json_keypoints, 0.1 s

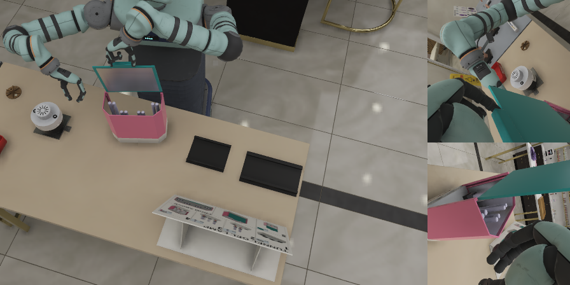R 502 -230 257, 46 2 -89, -2 100 1, 17, tips 12 25 104, 20 54 105, 5 54 105. L 445 -55 391, 19 6 -98, -5 100 5, 38, tips 13 -4 104, 13 -72 105, 5 -38 52. Base. Camera 1195 270 1406, -44 -1 -90, -8 100 2
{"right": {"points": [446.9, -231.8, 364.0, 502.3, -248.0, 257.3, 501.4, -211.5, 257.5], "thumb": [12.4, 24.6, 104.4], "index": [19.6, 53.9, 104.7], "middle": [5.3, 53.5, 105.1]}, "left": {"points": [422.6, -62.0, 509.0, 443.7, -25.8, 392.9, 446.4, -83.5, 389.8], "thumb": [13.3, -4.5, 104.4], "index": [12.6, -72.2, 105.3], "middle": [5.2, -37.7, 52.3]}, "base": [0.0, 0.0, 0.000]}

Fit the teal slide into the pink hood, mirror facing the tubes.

{"right": {"points": [446.6, -231.6, 364.2, 502.1, -248.1, 257.5, 501.2, -211.3, 257.6], "thumb": [12.5, 24.3, 104.4], "index": [19.9, 54.2, 104.8], "middle": [4.7, 53.5, 105.1]}, "left": {"points": [417.6, -62.4, 505.6, 439.3, -33.9, 389.1, 441.0, -76.2, 386.8], "thumb": [13.4, -15.8, 104.3], "index": [13.8, -60.8, 105.4], "middle": [5.2, -37.3, 52.7]}}
